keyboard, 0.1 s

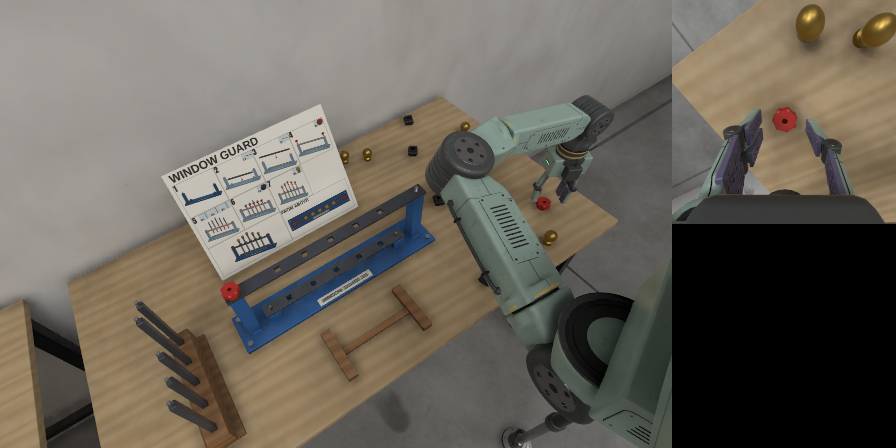R 477 820 677, 0 100 0, -100 0 -3, 56. Base. Camera 874, -8 80 60, 100 9 0

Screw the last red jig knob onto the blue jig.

> f8
